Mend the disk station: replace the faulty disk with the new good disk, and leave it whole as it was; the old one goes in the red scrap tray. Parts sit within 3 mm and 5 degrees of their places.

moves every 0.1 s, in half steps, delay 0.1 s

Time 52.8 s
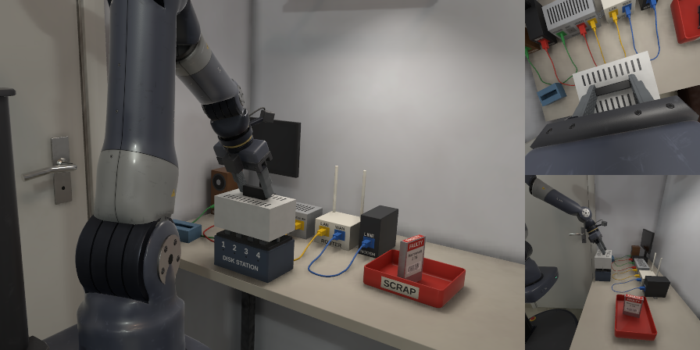C513 R495571514530587539579500439059e457474422

R499522498
R501520497
R502518499
R502524499
R501518497
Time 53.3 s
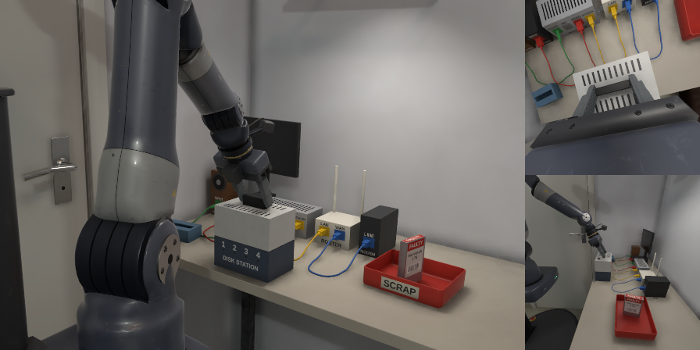C513 R495575514530587539579500439059e458474425

R501510497
R501502497
R501498497
R501496497
hold
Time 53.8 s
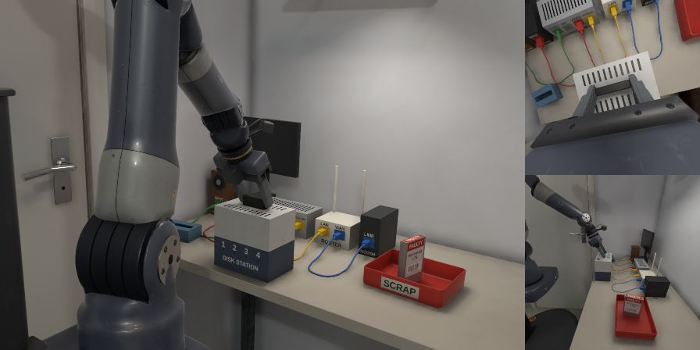C513 R495575514531587540579500439059e458474424

hold
R502496499498500501516
hold
hold
R499500498
hold
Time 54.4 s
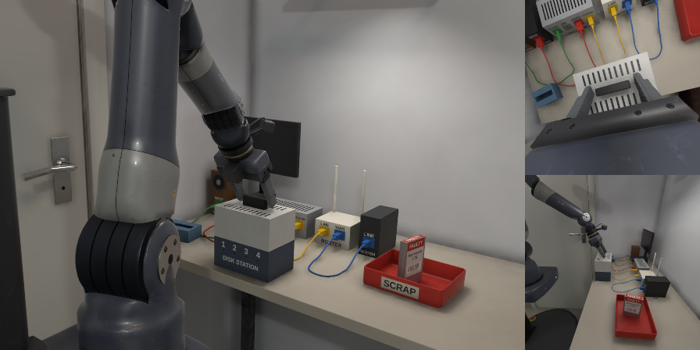C513 R495575514530587539579500439075e458474425

hold
R498492494
R492476488
R487456480
R484438475
R484432475
